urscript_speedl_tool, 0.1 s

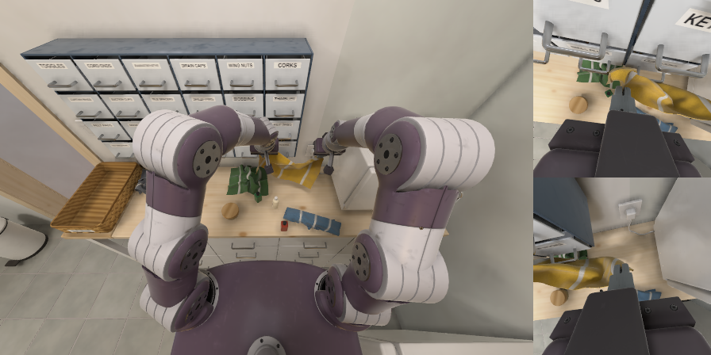R 212 492 508, 0 85 53, 100 0 0, 2. L -8 493 512, 0 85 52, 100 0 -1, 2. Base. Head 0 52. Camera 827, 0 78 62, 100 0 0

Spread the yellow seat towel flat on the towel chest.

speedl(in_tool([0.000, 0.000, 0.000, 0.00, 0.00, 0.00]), a=5) # right
rq_move(247) # right
speedl(in_tool([0.000, 0.000, 0.000, 0.00, 0.00, 0.00]), a=5) # left
rq_move(247) # left
set_base([0.000, 0.000, 0.00])
set_head([0.00, 0.00])
